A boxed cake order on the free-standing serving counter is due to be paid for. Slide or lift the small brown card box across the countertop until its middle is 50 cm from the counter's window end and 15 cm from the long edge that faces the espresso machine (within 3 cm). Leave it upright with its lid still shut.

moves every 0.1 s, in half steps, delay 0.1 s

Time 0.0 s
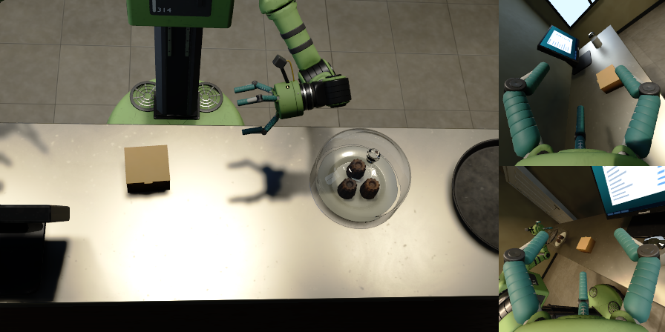C563 R378830472575518436434516427102e367867550 L528841454403517481485522596102e585886508

hold
L496508500502496496500
L488520499505492487496
L478534500510486479500
L470546501515482470491
L466554502517478466500
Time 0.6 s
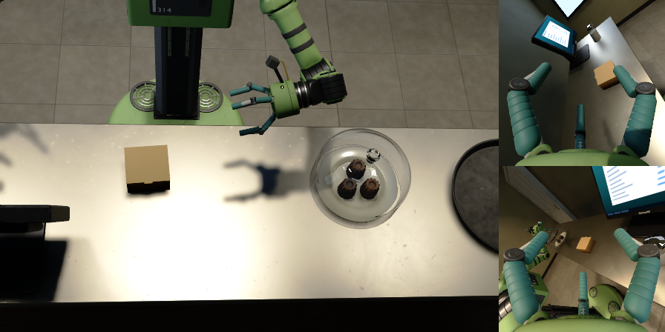C563 R379830472575518436434516427102e367867550 L525846454407528476481519596091e587885509

L466558500518476464494
L466558500516474464500
L468558499518476464494
L468558501516476462500
L468560501518476462494e487478469
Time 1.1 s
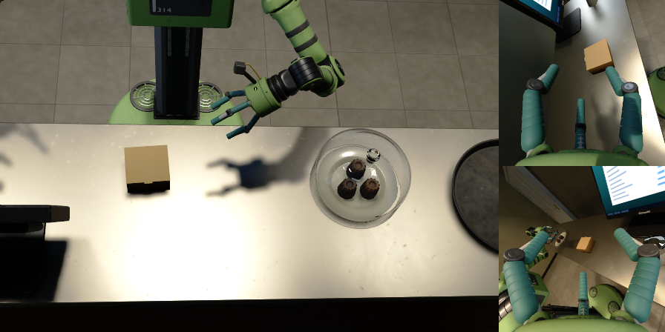C563 R379830472575518436434516427102e367867550 L518858454424555466467513594079e589881508

L468560499516476462500e478480464
L468560499518476464494e468482459
L470558499518474464500e465478455
L470558499518474462494e471466455
L472558499516476462500e477450454
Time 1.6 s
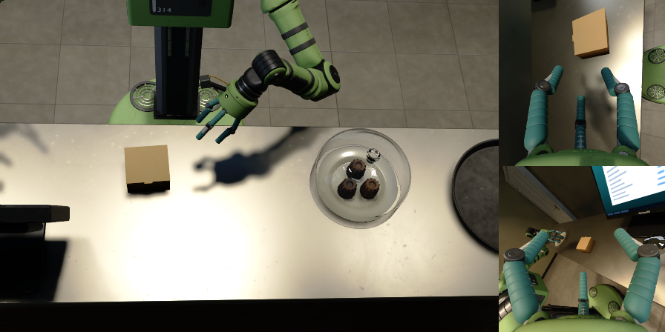C563 R379830472575518436434516427102e367867550 L511870454446576463455511588063e585878501

L474558499516476462500e479440454
L478560498516476464500e473442455
L479560496518476464500e459448454
L481554494515478468500e462458462
L485546494511484475500e465462470
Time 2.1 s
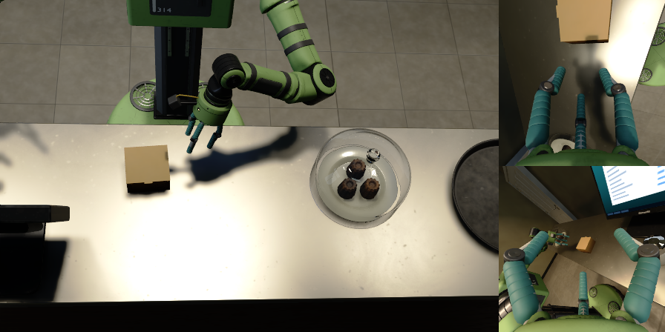C563 R379830472575518436434516427102e367867550 L506883453476591467443514581059e579866491

L491536495506490483500e482470482
L495528494e493478491
L498518496502498498500e504488498
L498510498
hold
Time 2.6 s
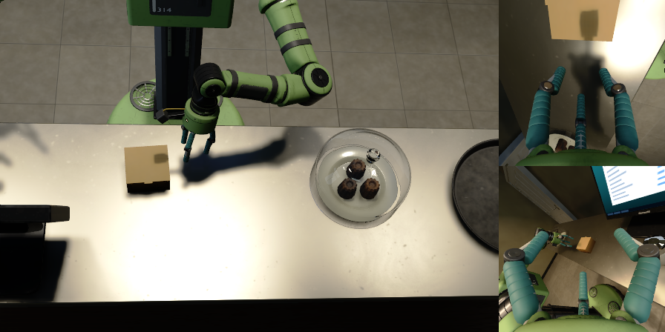C563 R379830472575518436434516427102e367867550 L504890452487594470439516578059e575860486

hold
hold
L500502500
L497514494
L493532489500500502500
L486550483
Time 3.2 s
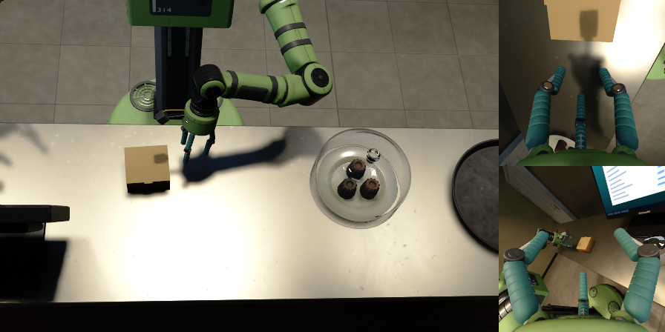C563 R379830472575518436434516427102e367867550 L503892451486594470439516578059e575861487

L482562480
L478562478
L476554480
L474534487
L473516491498502502500
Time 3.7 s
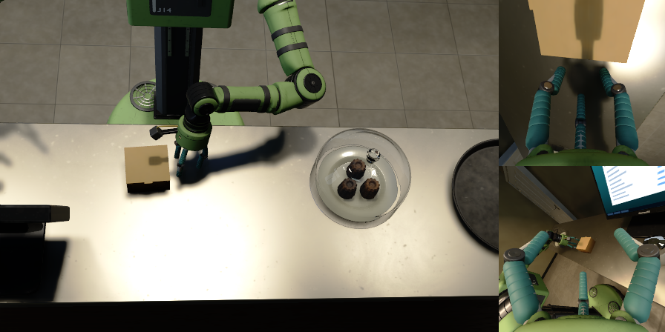C563 R379830472575518436434516427102e367867550 L499903447486594470439515578059e572866487

L481504496
L490502499
hold
hold
hold
L483500496
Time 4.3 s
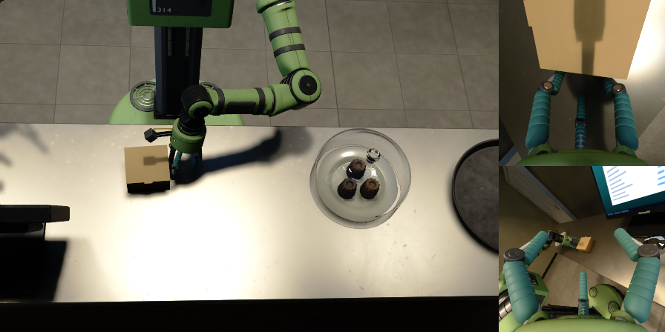C563 R379830472575518436434516427102e367867550 L496905446485594470439515578059e569867486

L463502492500502502500
L434504487500506502500
L416506485498508504500
L398506483498510504500
L387506482498510504500
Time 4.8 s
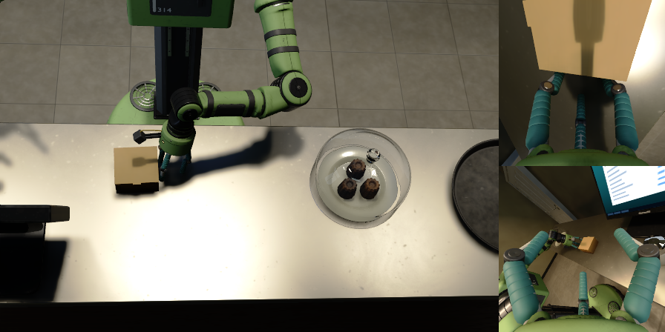C563 R379830472575518436434516427102e367867550 L487905444483594471441514580059e561867484

L392502485498510504500
L404500488498508504500
L429500491498506504500
L449500493498504504500
L474500497
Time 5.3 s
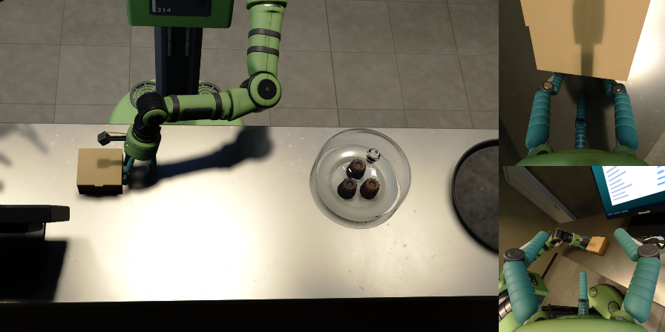C563 R378830472575518436434516427102e367867550 L464906441478593471446513583059e541865481

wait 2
L500500500
hold
L502500500
L518494500
L538484500500500498500
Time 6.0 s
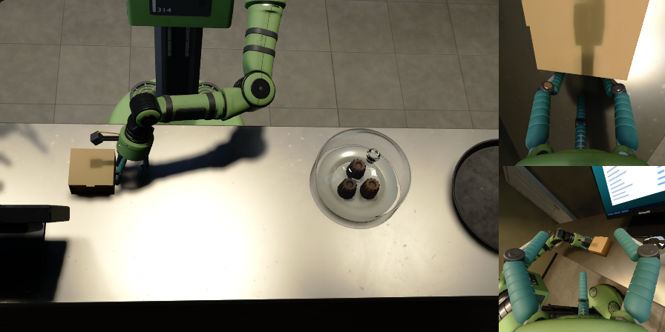C563 R378830472575518436434516427102e367867550 L462906440477593471447513584059e540865481

L553458503
L555430510502500496503
L552406519502498496500
L545394527501498494524
L540394532501498494500
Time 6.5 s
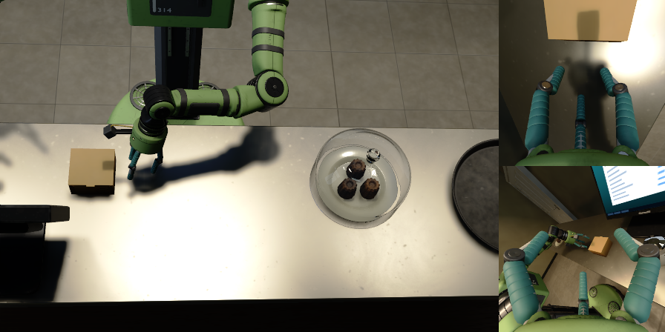C563 R379830472575518436434516427102e367867550 L472896442478593471447514584062e548861480

L536402534501500494530
L531422529e523444494
L523444524e524446495
L514468515502498498500e514456497
hold
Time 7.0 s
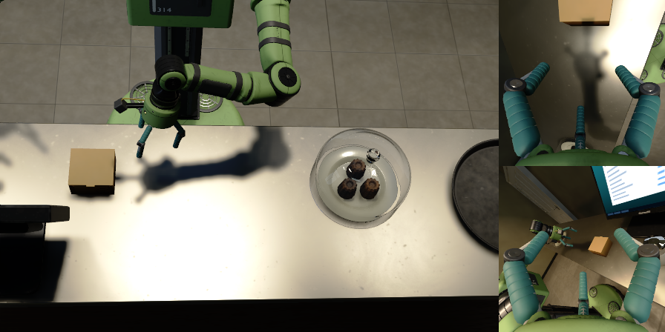C563 R379830472575518436434516427102e367867550 L479877448482594471447515583102e553849478

hold
hold
hold
hold
hold
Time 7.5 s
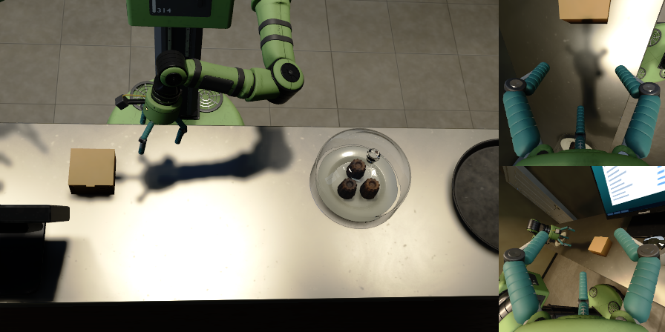C563 R379830472575518436434516427102e366867550 L480875449483594472446515583102e554846478

hold
hold
hold
hold
hold
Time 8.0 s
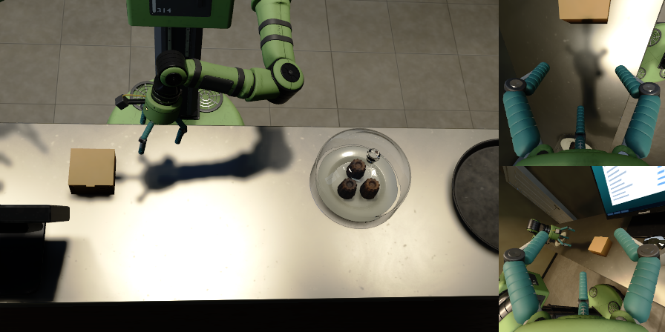C563 R379830472575518436434516427102e366867550 L480875449483594472446515583102e554846478

done
